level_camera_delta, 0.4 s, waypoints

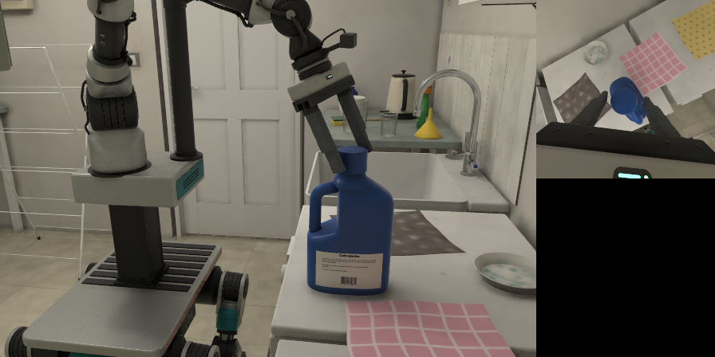R 152 229 824, 40 91 -12, -67 20 -71, 82. Camera 504, -1 31 95, 100 2 0

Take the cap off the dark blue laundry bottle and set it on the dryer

R499501499490561508500
